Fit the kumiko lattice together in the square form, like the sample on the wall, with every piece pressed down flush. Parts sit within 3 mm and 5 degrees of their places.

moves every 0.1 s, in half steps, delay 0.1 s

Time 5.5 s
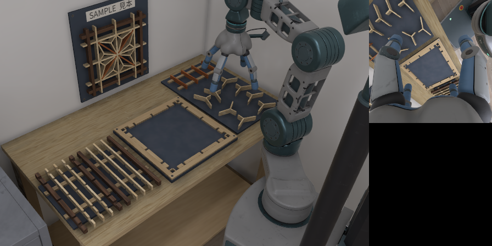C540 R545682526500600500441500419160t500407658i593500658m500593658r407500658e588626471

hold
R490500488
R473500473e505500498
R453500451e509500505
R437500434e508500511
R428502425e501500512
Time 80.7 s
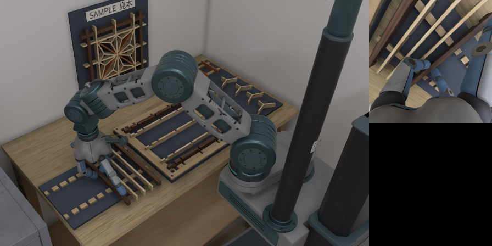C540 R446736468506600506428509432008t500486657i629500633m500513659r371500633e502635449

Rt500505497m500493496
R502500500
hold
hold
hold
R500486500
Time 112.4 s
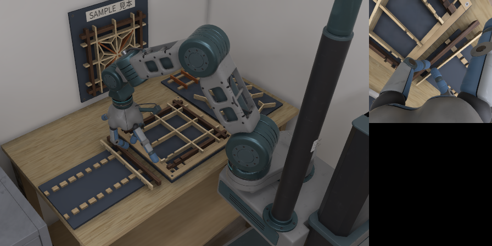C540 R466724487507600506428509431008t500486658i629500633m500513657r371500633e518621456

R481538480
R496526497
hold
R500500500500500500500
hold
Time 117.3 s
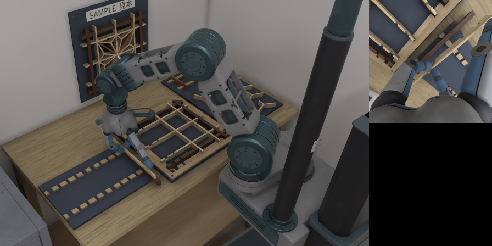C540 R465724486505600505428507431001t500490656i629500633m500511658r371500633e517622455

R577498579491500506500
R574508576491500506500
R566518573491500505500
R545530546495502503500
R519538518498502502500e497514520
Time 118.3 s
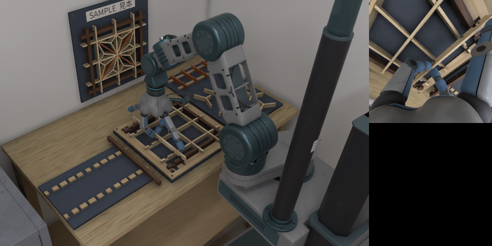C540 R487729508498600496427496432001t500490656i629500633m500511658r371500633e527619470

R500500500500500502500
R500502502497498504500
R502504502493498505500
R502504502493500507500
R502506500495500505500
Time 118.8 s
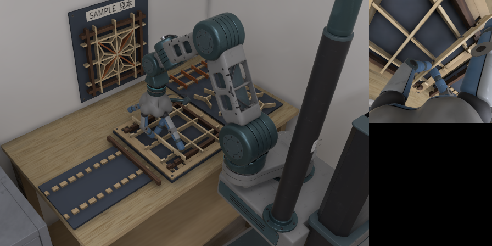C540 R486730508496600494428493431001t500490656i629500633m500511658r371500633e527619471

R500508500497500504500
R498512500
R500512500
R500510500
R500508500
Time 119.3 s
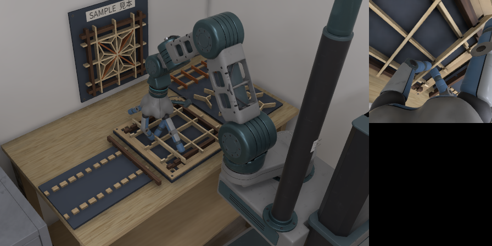C540 R486732508493599491428489432001t500490656i629500633m500511658r371500633e527620473

R500508500
R500508500
R500508500
R500508500
R500508500
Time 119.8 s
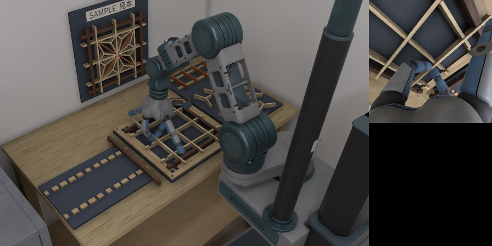C540 R487734508493599491428489432001t500490656i629500633m500511658r371500633e526621474

hold
hold
Rt500496500m500505500
Rt500491500m500506500
Rt500492499m500506500
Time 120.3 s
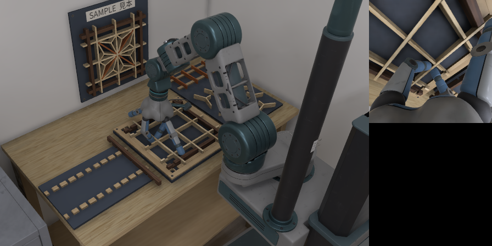C540 R487735508493599491428489432005t500489656i629500633m500512658r371500633e526621475

Rt500494500m500505500
Rt500500501m500501500
hold
hold
Rt500502501
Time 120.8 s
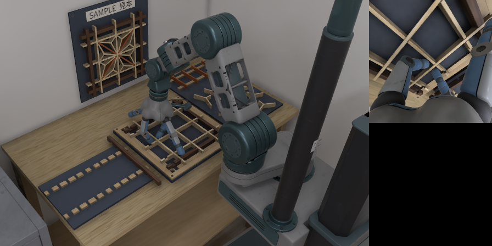C540 R487735508493599491428489432014t500483657i629500633m500517658r371500633e526621475

hold
hold
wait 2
R500478500
R497456495
R481444478503500496500
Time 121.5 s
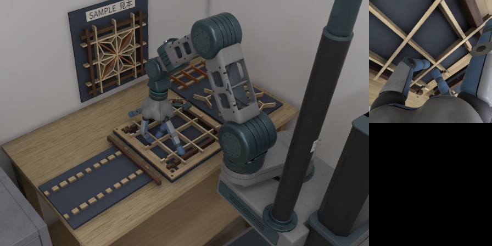C540 R486734508493599491428489432013t500485658i629500633m500517658r371500633e526620474

R463448459505500495500
R444466439507500493500
R435486432509500494500
R431506429509500495500
R439516434507500495500
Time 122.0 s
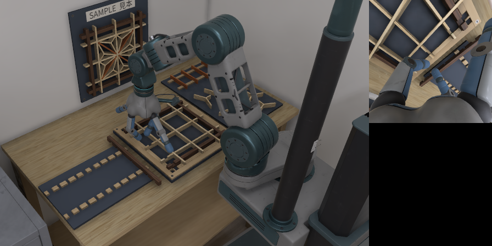C540 R476723497498600496427496431013t500485658i629500633m500516658r371500633e525618463

R463528459505500497500
R485536483
R496526497
hold
hold
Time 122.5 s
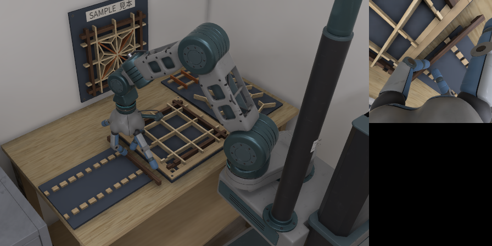C540 R467730488500600500427500431013t500485658i629500633m500516658r371500633e518622460

hold
hold
R502502500
R502506500
R502508500e499508496
R502510500
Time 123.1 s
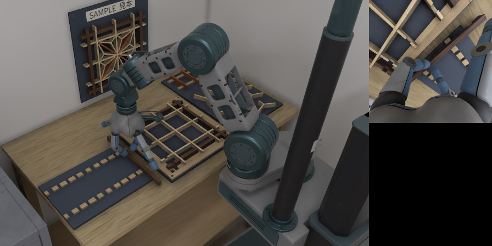C540 R467731488500600500427500431013t500485658i629500633m500516658r371500633e518622460

R500510498
R500512500
R500512500
R502510500
R500510500
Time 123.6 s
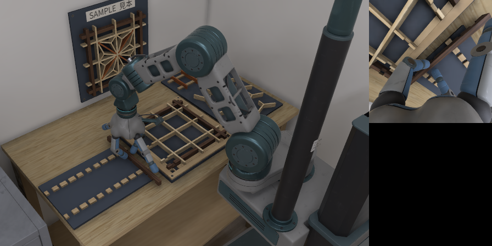C540 R467734487500600500427500431013t500485658i629500633m500516658r371500633e517623460

R500510502
R500508500
hold
R500502500
hold
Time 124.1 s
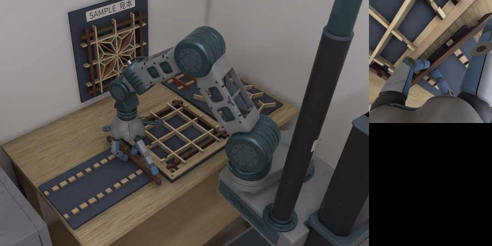C540 R467735488500600500427500431013t500485658i629500633m500516658r371500633e516624460

hold
hold
Rt500502500m500495500
hold
hold
Rm500495498
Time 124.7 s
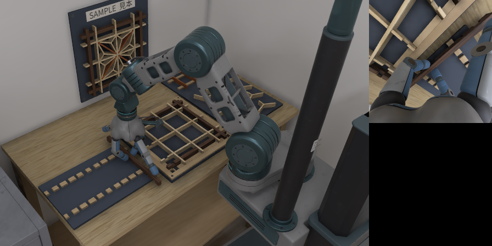C540 R467736488500600500427500431010t500485658i629500633m500514659r371500633e516624460

Rt500502499m500494497
Rt500503498m500492496
Rt500504497m500491495
Rt500505497m500491495
Rt500506497m500490495
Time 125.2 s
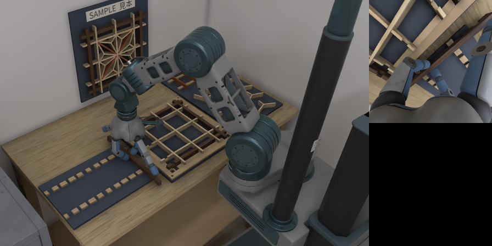C540 R467736488500600500427500431008t500485657i629500633m500512658r371500633e516624460

hold
hold
R500486500
R502472500
R504454503
R508444510498500498500
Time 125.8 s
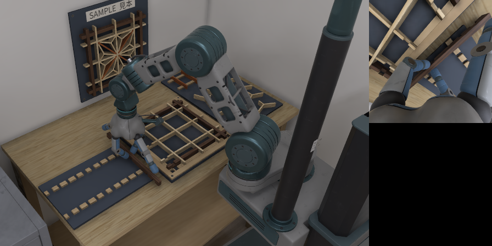C540 R467733488500600500427500431007t500486657i629500633m500512658r371500633e517623460

R527448533496500497500
R549466557494500497500
R559492569494500497500
R556514565494500497500
R534530538
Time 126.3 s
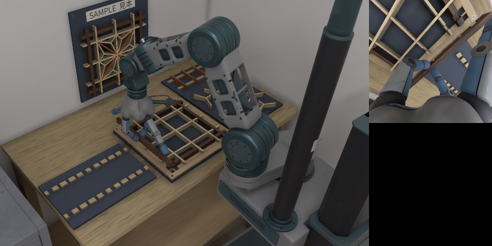C540 R476723498501600497427499431007t500486657i629500633m500512658r371500633e524618463

R514536515
R502524500
R500510500
hold
hold
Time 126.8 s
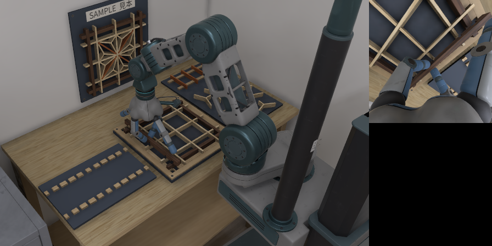C540 R481729503502600496427499431007t500486657i629500633m500512658r371500633e523620468

hold
R500500500
R498504500500502500500
R498508500
R498510500
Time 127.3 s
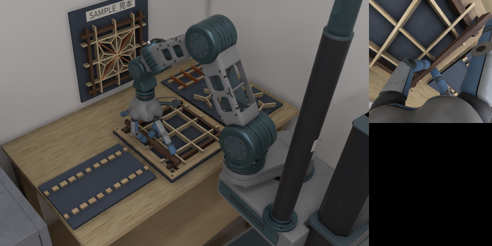C540 R480730503502600496427499432007t500486657i629500633m500512658r371500633e522620468

R500512500
R500512500
R500510500
R500508500e498508500
Re498508498
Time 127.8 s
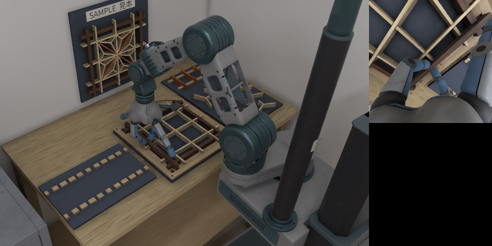C540 R480733503502600496427499432007t500486657i629500633m500512658r371500633e521621470

R500504500
R500504502
hold
hold
hold
Rt500498500m500503500r503500503
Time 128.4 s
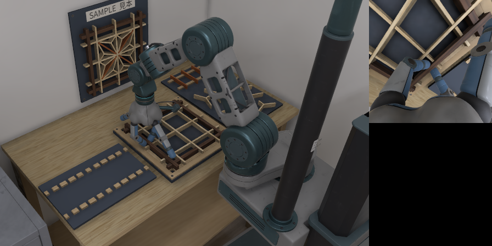C540 R480734503502600496427499432007t500486657i629500633m500512658r371500633e521622469

Rt500496500m500505500
Rm500506500r503500503
Rr503500503
Rt500501500m500501500r503500503
Rt500502500m500498500
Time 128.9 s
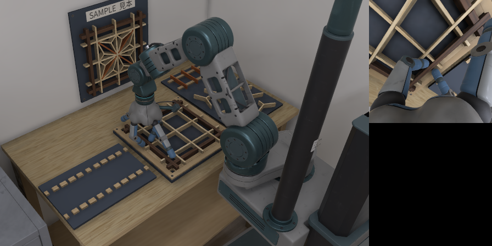C540 R480734503502600496427499432017t500482657i629500633m500518658r375500637e521622469

Rr501500501
Rr500500499
Rr499500499
Rr501500500
Rr503500502
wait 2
R504488501502500500500
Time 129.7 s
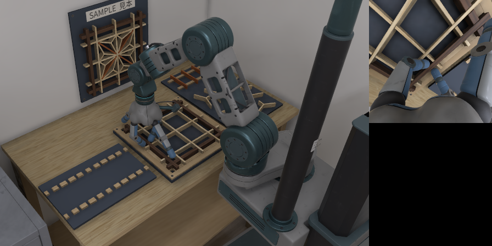C540 R480734503502600496427499432013t500484657i629500633m500516658r379500640e521622469

R508478503504500503500
R515482509506498503500
R520494516506498503500
R514504511
R505508505502500500500
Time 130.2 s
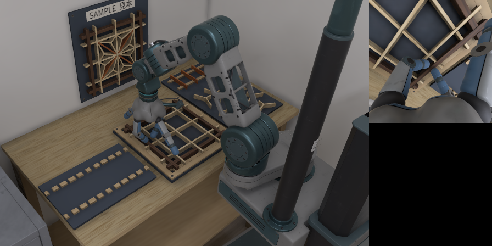C540 R483731505500600499427500431013t500484657i629500633m500516658r379500640e524620467

hold
Rm500501500
R500496500t500501500m500502500
R500492500t500501501m500503501
R500492500m500501500
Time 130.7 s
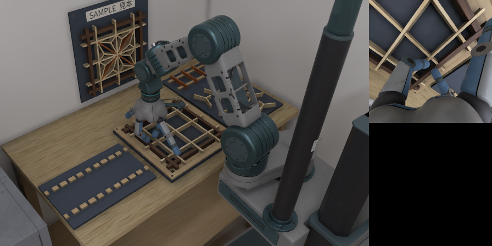C540 R484731505500600500427500431013t500484657i629500633m500516657r379500640e524620467

hold
Rm500499500
Rt500499499
hold
R502488502
R503468509
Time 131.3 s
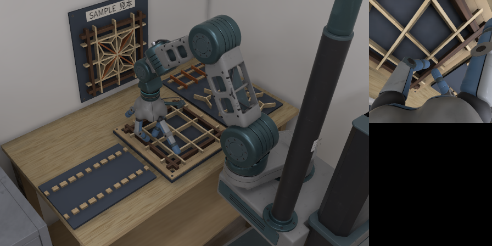C540 R483730505500600500427500431013t500484657i629500633m500516658r379500640e524620467

R509460532
R518470568
R526486596
R528496605500500502500
R526498604502500502500
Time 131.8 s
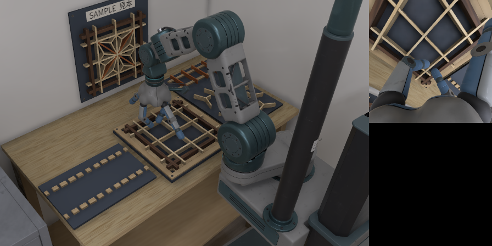C540 R487723518500600500427500431013t500484657i629500633m500516658r379500640e527618472

R528498605
R528500605e499522565
R528500605
R528500605502502500500
R528500606
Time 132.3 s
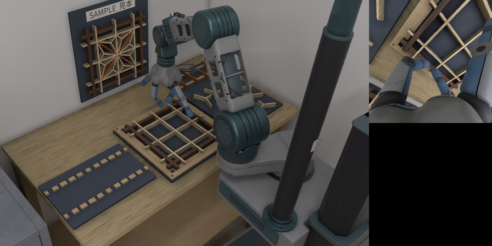C540 R495723545499600500428500431013t500484657i629500633m500516658r379500640e526623490

R528502605504500503500
R527500602
R526500604
R528500606
R528506605
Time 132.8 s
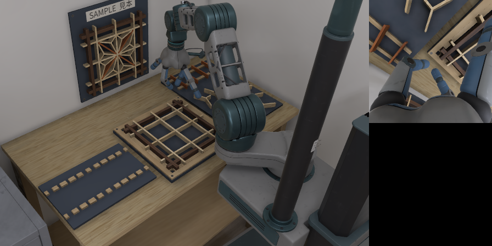C540 R502723573499600501427500431013t500484657i629500633m500516658r379500640e528630511

R527512598e513544573
R519524575e510540557
R509536540504500503500e504530533
R502532513
R500518500
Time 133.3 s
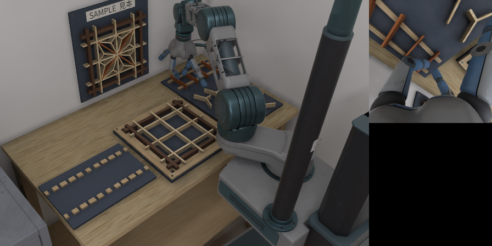C540 R508728595498600502427500431013t500484657i629500633m500516658r379500640e531640528

hold
hold
hold
hold
R502502500
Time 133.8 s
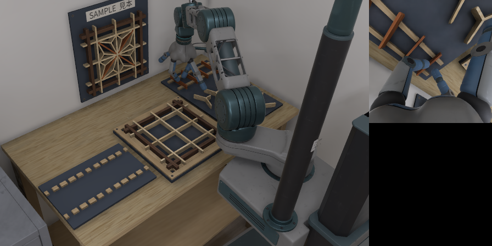C540 R508730595497600503427500431013t500484657i629500633m500516658r379500640e530640528

R502506498
R502510498
R500510498
R500510498
R500512500498502500500
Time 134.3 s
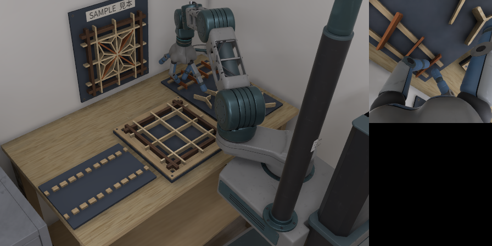C540 R508732594497600503427500431013t500484657i629500633m500516658r379500640e531641529

R500512500
R500512500500500500500
R500510500
R500508500
R500508500
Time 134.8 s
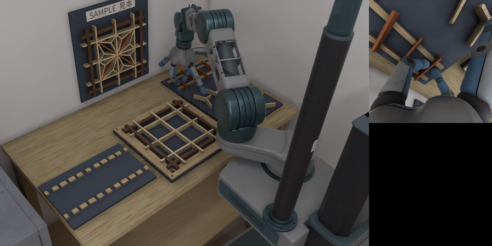C540 R508735594498600502427500432013t500484657i629500633m500516658r379500640e530642529

R500504500
hold
hold
Rt500507500m500493499
hold
Rm500492499
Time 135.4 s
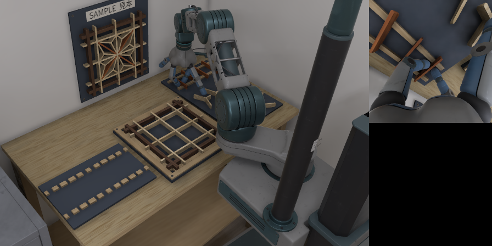C540 R508736594498600502427500432007t500487657i629500633m500513657r379500640e530642530

Rm500496499
Rt500503500m500493498
Rt500504499m500491496
Rt500505498m500489494
Rt500506497m500489494
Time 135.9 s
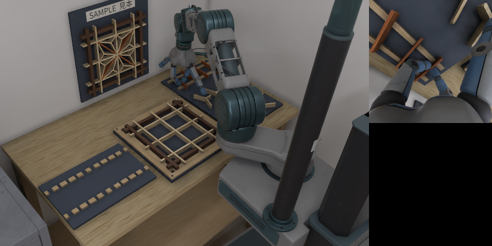C540 R508736594498600503427500432001t500489659i629500633m500509658r379500640e530642530

Rt500507496
Rt500508495m500489494
hold
hold
hold
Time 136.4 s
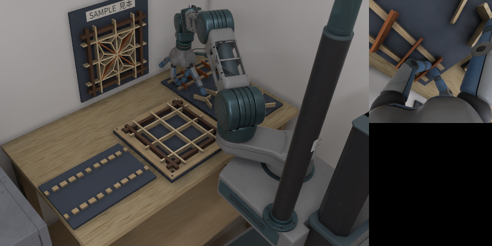C540 R508736594498600502427500432000t500490658i629500633m500509657r379500640e530642530

R500486500
R500472498
R501454494500496498500
R499444484498490498500
R492448456498480500500
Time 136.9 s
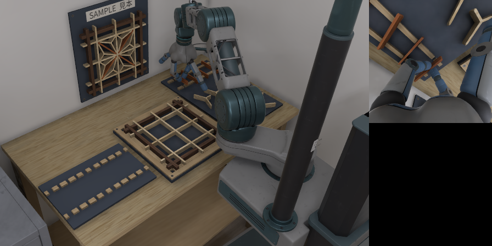C540 R508729594498600503428501430000t500490658i629500633m500509657r379500640e530640528

R487462425498474500500
R482478405498472498500
R481492401499472496500e488468421
R481500401497472495500e489474423
R481500399496472497500
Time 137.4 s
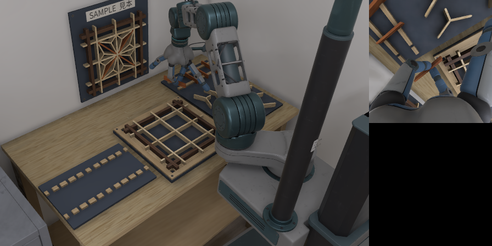C540 R504722572499600501447501415000t500490658i629500633m500509657r379500640e529629512

R481500399498472498500
R481500399499472496500
R479498399499470496500
R481498401496470497500
R481500399496472497500
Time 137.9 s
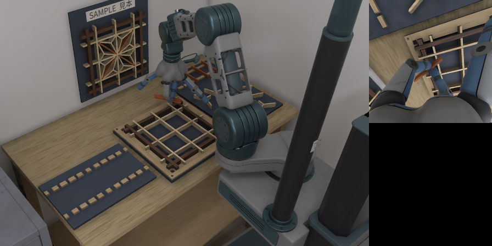C540 R499722545501600501471501404000t500490658i629500633m500509657r379500640e528622492

R481502401499472496500
R481506403499474496500
R483512414498476498500
R490522443498484498500
R495530473500492498500
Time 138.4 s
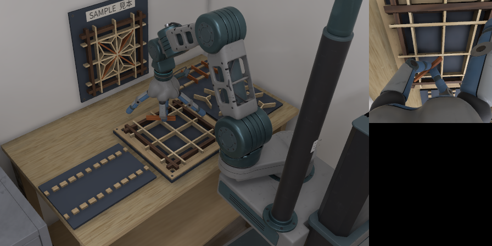C540 R494724521503600500495500400000t500490658i629500633m500509657r379500640e528617475

R497522491
hold
hold
hold
hold
R502502500
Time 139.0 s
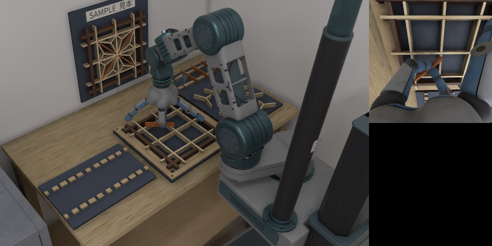C540 R493727519504600501496501400000t500490658i629500633m500509657r379500640e527618474

R502506500498500500500
R500508500
R498508500
R500508500500498500500e496510497
R500510500e496510499
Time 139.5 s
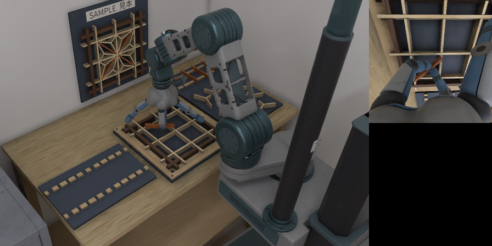C540 R493729519504600500497500400000t500490658i629500633m500509657r379500640e526619475

R496510499
R494508501
R494506501
R498506500
R500508500
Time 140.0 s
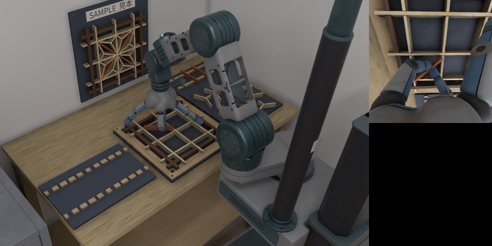C540 R493731519504600500497500400000t500490658i629500633m500509657r379500640e525620476

R502510500500500502500
R502512500499500504500
R502512500501500506500
R502512500501500506500
R500510498499500504500
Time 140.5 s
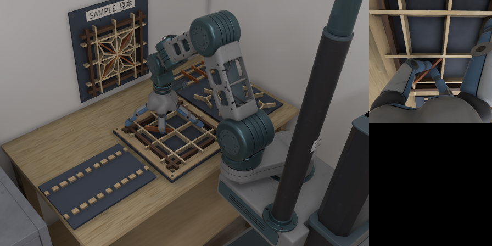C540 R493734519501600500497500400000t500490658i629500633m500509657r379500640e525621477

R502508500499500504500
R500506500
hold
R500502500t500501500m500498498
Rm500497497
